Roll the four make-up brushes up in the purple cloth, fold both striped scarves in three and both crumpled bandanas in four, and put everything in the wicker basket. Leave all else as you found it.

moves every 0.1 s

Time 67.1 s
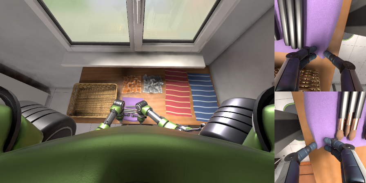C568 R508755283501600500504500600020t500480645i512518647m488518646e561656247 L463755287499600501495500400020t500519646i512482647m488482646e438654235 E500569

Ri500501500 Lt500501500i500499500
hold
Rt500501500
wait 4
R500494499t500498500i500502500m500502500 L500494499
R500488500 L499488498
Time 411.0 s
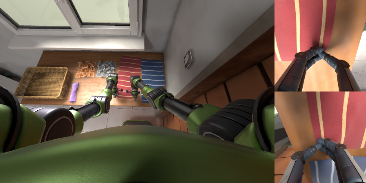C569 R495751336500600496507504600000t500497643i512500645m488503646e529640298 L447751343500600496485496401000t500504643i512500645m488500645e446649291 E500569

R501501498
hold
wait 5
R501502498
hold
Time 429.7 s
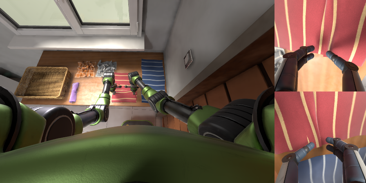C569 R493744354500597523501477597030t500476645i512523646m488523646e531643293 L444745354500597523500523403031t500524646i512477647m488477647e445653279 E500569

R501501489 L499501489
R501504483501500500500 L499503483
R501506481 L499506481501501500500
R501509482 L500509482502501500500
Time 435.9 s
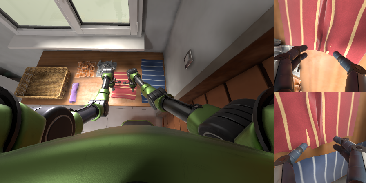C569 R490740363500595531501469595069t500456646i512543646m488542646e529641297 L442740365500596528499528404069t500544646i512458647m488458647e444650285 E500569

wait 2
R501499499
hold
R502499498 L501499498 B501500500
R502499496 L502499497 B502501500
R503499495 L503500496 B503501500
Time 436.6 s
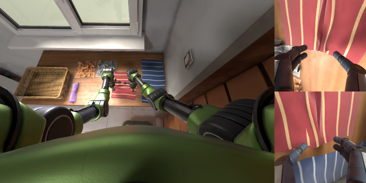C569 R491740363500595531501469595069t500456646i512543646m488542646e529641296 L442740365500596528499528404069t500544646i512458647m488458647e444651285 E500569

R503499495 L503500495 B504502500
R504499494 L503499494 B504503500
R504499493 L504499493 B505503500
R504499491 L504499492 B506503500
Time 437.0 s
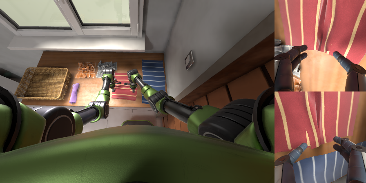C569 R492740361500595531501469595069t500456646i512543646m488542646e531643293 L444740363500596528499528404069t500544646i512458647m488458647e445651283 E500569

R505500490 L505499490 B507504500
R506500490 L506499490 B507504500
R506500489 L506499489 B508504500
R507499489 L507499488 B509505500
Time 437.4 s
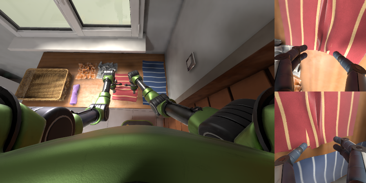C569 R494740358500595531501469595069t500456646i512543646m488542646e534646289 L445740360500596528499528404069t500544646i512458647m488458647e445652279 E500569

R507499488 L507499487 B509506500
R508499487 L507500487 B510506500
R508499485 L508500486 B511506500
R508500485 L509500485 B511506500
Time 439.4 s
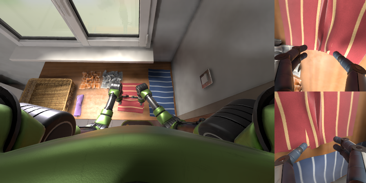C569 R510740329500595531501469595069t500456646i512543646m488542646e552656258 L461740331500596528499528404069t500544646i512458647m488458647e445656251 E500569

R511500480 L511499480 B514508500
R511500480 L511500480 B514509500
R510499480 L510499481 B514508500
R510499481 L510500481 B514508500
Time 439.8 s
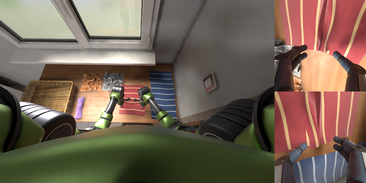C569 R513740323500595531501469595069t500456646i512543646m488542646e556656252 L465740325500596528499528404069t500544646i512458647m488458647e444656246 E500569

R510500482 L510499482 B514508500
R510500482 L510500482 B514508500
R510500483 L509500482 B513507500
R509500483 L509499483 B512507500
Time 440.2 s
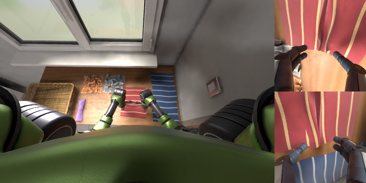C569 R516740318500595531501469595069t500456646i512543646m488542646e559656246 L468740319500596528499528404069t500544646i512458647m488458647e441656243 E500569

R509499483 L509499483 B512507500
R509499483 L509499484 B511506500
R508499485 L508500485 B511506500
R508500486 L508500485 B510506500
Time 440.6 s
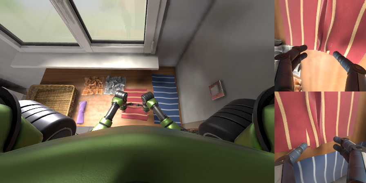C569 R519740313500595531501469595069t500456646i512543646m488542646e562655242 L471740314500596528499528404069t500544646i512458647m488458647e439655240 E500569

R507500487 L507500486 B510506500
R507500487 L507500487 B509505500
R506500488 L506499488 B509505500
R506500489 L506499489 B508504500
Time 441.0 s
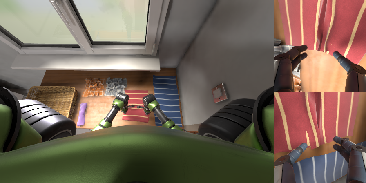C569 R521740308500595531501469595069t500456646i512543646m488542646e564655238 L473740310500596528499528404069t500544646i512458647m488458647e437655238 E500569

R506500489 L505499490 B507504500
R505499490 L505500491 B506504500
R505499491 L505500491 B506503500
R504500492 L504500492 B505502500
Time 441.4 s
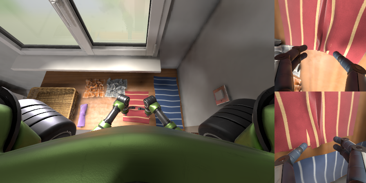C568 R523740305500595531501469595069t500456646i512543646m488542646e566654235 L475740307500596528499528404069t500544646i512458647m488458647e436654236 E500569

R503500494 L503500493 B504502500
R503500495 L503500495 B503502500
R502499496 L502499496 B503502500
L501499497
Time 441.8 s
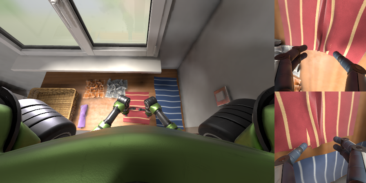C568 R524740304500595531501469595069t500456646i512543646m488542646e567654234 L476740305500596528499528404069t500544646i512458647m488458647e434654236 E500569

R501500498
R501500498 L501500498
hold
hold
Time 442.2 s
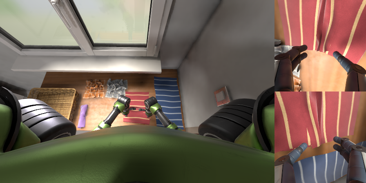C568 R524740303500595531501469595069t500456646i512543646m488542646e567653233 L476740305500596528499528404069t500544646i512458647m488458647e434654236 E500569

hold
hold
R500502500498500500500 L500502500498500500500
R500504500496500500500 L500504500496500500500
R500508501492500500500 L500508501493500500500
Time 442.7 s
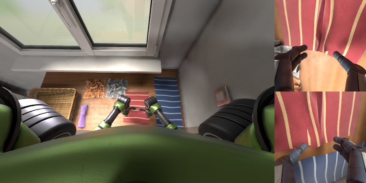C568 R524741303500596530501470596069t500456646i512543646m488542646e567654234 L476741305500597526499526403069t500544646i512458647m488458647e435654237 E500569

R499512502489500500500 L500511502491500500500
R499514504487500500500 L501514503489500500500
R499516503486500500500 L500515503487500500500
R499515503486500500500 L500515503487500500500
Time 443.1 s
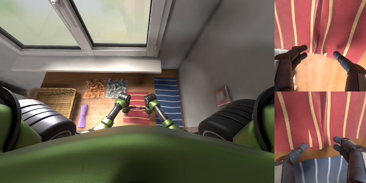C568 R524745304500599516501484599069t500456646i512543646m488542646e561655241 L476745305500599514499514401069t500544646i512458647m488458647e440656243 E500569

R499514502486500500500 L500514503488500500500
R499511501489500500500 L501511501490500500500
R500508501492500500500 L501508501493500500500
R500505500495500500500 L500505500496500500500
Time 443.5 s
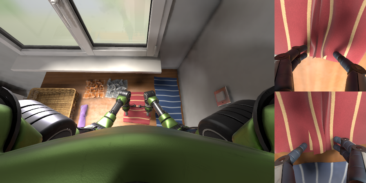C569 R524750304500600502501498600069t500456646i512543646m488542646e557656249 L476750306500600502499502400069t500544646i512458647m488457647e444656251 E500569

L500502499
hold
hold
R500499499
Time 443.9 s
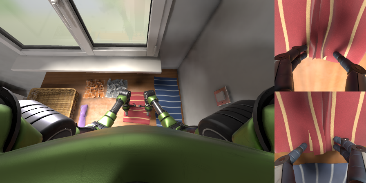C569 R524750304500600500501500600069t500456646i512543646m488542646e556656251 L476750306500600500499500400069t500544646i512458647m488458647e444656253 E500569

hold
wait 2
R499501500 L499500500
R498501500
hold
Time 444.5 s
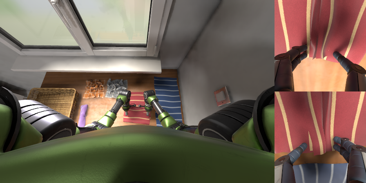C569 R524751304500600500501500600069t500456646i512543646m488542646e556656252 L476750306500600500499500400069t500544646i512458647m488458647e444656253 E500569

hold
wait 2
R500500499 L500500499
R500501499 L500501499
R500502499 L500502499
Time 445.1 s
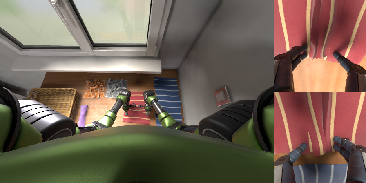C569 R523751304500600500501500600069t500456646i512543646m488542646e556656252 L476751306500600500499500400069t500544646i512458647m488458647e445656253 E500569

R500502500 L500503499
R500502499
R500503499 L500503499
Li500499500
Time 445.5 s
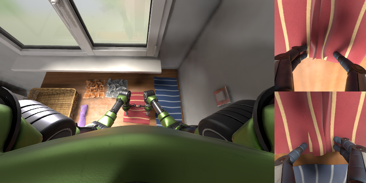C568 R523751305500600500501500600070t500456645i512543646m488542646e555656253 L476751306500600500499500400069t500544646i512458647m488458647e445656253 E500569

Rm500501500 Li500499499m500499500
hold
Rm500501501 Lt500501500
hold
Ri500501501
R500502499t500491500i500510500m500510500 L500502498t500509499i500492500m500490500
R500502497t500480500i500521500m500522500 L500502496t500520499i500484500m500478499
R500501496t500469498i500532498m500533498 L500502495t500531498i500480501m500470499
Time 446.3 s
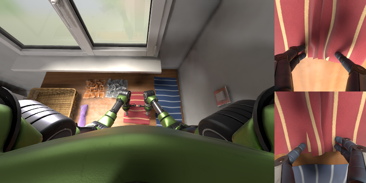C568 R523751304500600500501500600084t500448646i512550647m488549647e556656252 L476751306500600500499500400085t500552645i512450646m488450646e445656253 E500569

R501501496t500471496i500530496m500532496 L500501495t500529497i500478500m500464495
R501501496t500477494i500518497m500526493 L500501495t500518498i500481499m500474494
R500500496t500490497i500501500m500503499 L500501495t500506500i500485498m500495500
R500500495t500505502i500494502m500493502 L500500495t500497502i500491498m500507503
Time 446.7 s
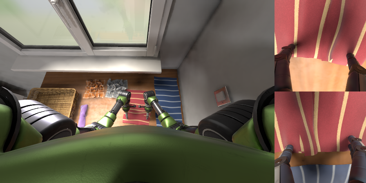C569 R524751303500600500501500600126t500417641i512578644m488582643e556656251 L476751304500600500499500400126t500580643i512425646m488416642e444656252 E500569

R500501495t500510504i500493502m500489504 L500500495t500494502m500510504
R500502495t500509503 L500501495t500495502i500503501
R500502495t500505502i500497501 L500501495t500496501i500505502m500503501
R500502495t500504502i500497501m500497501 L500502495t500497501i500505502
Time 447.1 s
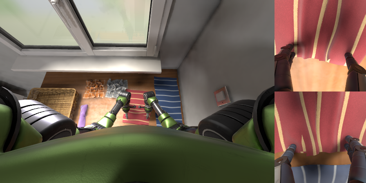C568 R523752302500600500501500600126t500426644i512573646m488573646e556656250 L476751303500600500499500400126t500576645i512423646m488425646e444656251 E500569

R500502495t500504501 L499502494t500497501i500503501m500503501
R500502495t500504501i500497501m500497501 L499501494
R501502494t500503501i500496501m500497501 L499502494i500502501m500503502
R501502494 L500502494
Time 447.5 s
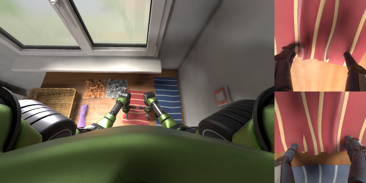C569 R523751301500600500501500600125t500429645i512572646m488572646e557656249 L476751302500600500499500400126t500574646i512425646m488425646e443656250 E500569

R500502494i500496502m500497501 L500502494i500502501m500503502
R500502495m500497501 L499502494i500503500
R500501495t500500501 L499501494t500500501m500505501
R501501494t500499500 L499501494m500505502
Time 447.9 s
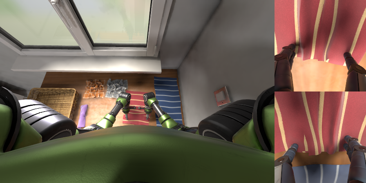C569 R523751300500600500501500600123t500430646i512571647m488570647e557656249 L476751300500600500499500400126t500574646i512428647m488425647e443656249 E500569

R501502494 L499502493
R501502494 L499502493i500499500
R500502494t500499500 L499502494t500500499i500498500m500504501
R500501495 L500502495
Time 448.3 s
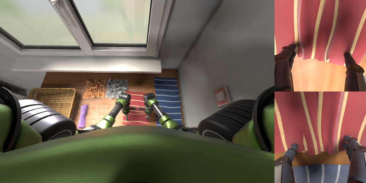C569 R523751298500600500501500600124t500429646i512570647m488569647e558656247 L476751299500600500499500400126t500574646i512427647m488426647e442656248 E500569

hold
Ri500498500m500500501 L500501497m500504501
Rt500500499
hold
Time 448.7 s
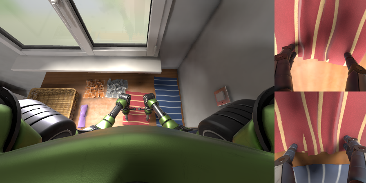C569 R523751298500600500501500600124t500428646i512569647m488570647e558656247 L476751298500600500499500400126t500574645i512426647m488427647e442656247 E500569

Rm500500499
Ri500500501
R500500499i500501500 L499499499m500502501
R500495498 L499495498
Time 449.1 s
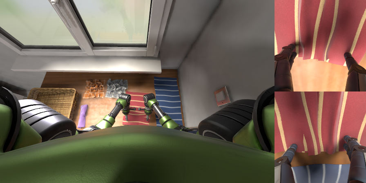C569 R523751297500600500501500600125t500428645i512570647m488570647e558656247 L476751298500600500499500400126t500574645i512426647m488428647e442656247 E500569

R500491498 L499491498499501501500
R500487498t500500501m500501500 L500487498m500499500
R501488497 L500488498m500498499
R501492498 L500492498m500498499
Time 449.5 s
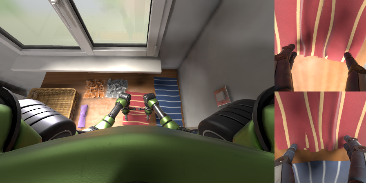C569 R524747297500600500501500600125t500428646i512570647m488571646e559656245 L476747298500600500498500400126t500574645i512426647m488428647e441656246 E500569

Ri500501500
Lm500499500
Lm500499500
hold
Rt500502500i500498500m500497500 Lt500497500i500503500m500503500
R499499499t500510500i500490500m500489500 L500499499t500488500i500511500m500511500
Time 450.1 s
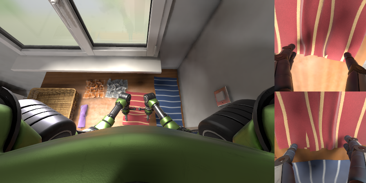C569 R524747297500600500501500600125t500429646i512570647m488570646e559656244 L476747298500600499498499400126t500574645i512427647m488427647e441656245 E500569

Rt500511500i500489500m500488500 L500499498t500488500i500512500m500512500
Rt500510499i500490499m500488500 Lt500488500i500511500m500511500
R500500499t500510499i500490499m500488500 Lt500488500i500511500m500511500
Rt500511500i500489500m500488500 Lt500488500i500511500m500511500
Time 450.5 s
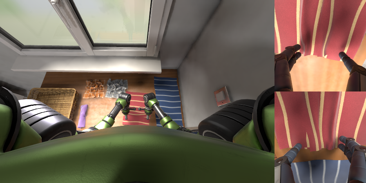C569 R523747297500600500501500600097t500442646i512557647m488555647e559656244 L476747297500600499498499400099t500558646i512442647m488442647e440656245 E500569

Rt500512500i500488500m500488500 Lt500488500i500511500m500511500
Rt500512500i500487500m500488500 Lt500488500i500511500m500511500
Rt500511500i500488500m500488500 Lt500488500i500511500m500511500
Rt500512500i500488500m500488500 Lt500488500i500511500m500511500
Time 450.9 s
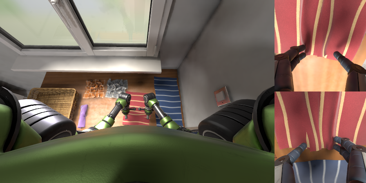C569 R523747297500600500501500600068t500456646i512542647m488540647e559656244 L476747297500600499498499400070t500543646i512456647m488456647e440656245 E500569

Rt500512500i500488500m500488500 Lt500488500i500512500m500512500
Rt500512500i500488500m500488500 Lt500488500i500512500m500512500
Rt500512500i500488500m500488500 Lt500488500i500512500m500512500
Rt500512500i500488500m500488500 Lt500487500i500513500m500513500
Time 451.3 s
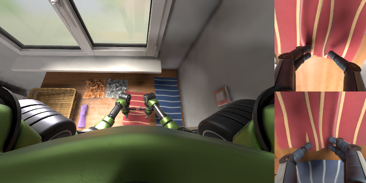C569 R523747297500600500501500600039t500471646i512528647m488526647e559656244 L476747297500600499498499400042t500528646i512469647m488469647e440656245 E500569

Rt500513500i500488500m500488500 Lt500487500i500513500m500513500
Rm500496500 Lt500492500i500513500m500513500
Rt500506498i500496499m500495499 Lt500494500i500506500m500506500
Rt500502500i500498500m500498500 Li500506499m500506499
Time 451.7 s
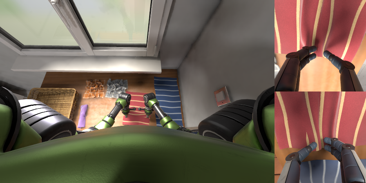C569 R523747297500600500501500600017t500483645i512517647m488517647e559656244 L476747297500600499498499400016t500516646i512483647m488483647e440656245 E500569

Rt500504499i500497499m500497499 Lt500494498i500504498m500504498
Rt500511496i500491497m500492497 Lt500499500i500503500m500503500
Rt500500501i500499500m500499500
Rt500505498i500496499m500495499
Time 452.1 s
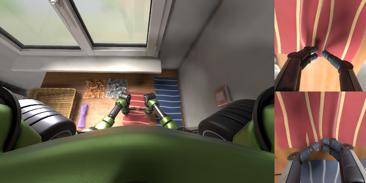C569 R523747297500600500501500600004t500490643i512512645m488511645e559656244 L476747297500600499498499400010t500513645i512486647m488487647e440656245 E500569

Rt500496502i500502502m500502502
R500500498t500502499i500499500m500499500 L500500499
R500500497t500496502i500501501m500502501 L500500498
R500500496 L500500497
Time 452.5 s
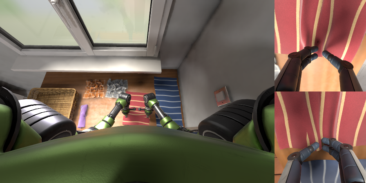C569 R523747296500600500501500600007t500488645i512513646m488512646e560656244 L476747297500600499498499400010t500514646i512487647m488487647e440656245 E500569

R500500496 L500500496
R501500496 L499500496
R501500496 L499500496
R500500496 L500500496
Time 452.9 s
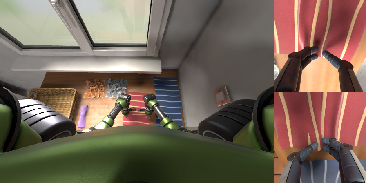C569 R524747295500600500501500600010t500486646i512513646m488513646e560656243 L476747296500600499498499400010t500514646i512487647m488487647e440656244 E500569

R500500496 L500500496
R500499496 L500500496
R500499496 L500500496
R500500496 L500500496
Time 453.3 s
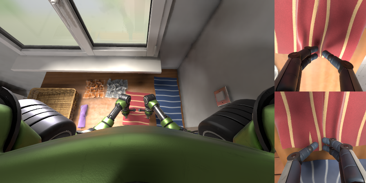C569 R524747294500600500501500600010t500486646i512513646m488513646e561656243 L476747295499600499498499400010t500514646i512487647m488487647e440656244 E500569

R500500496 L500500496
R500500496 L500500496
R500500496 L500500496
R500500496
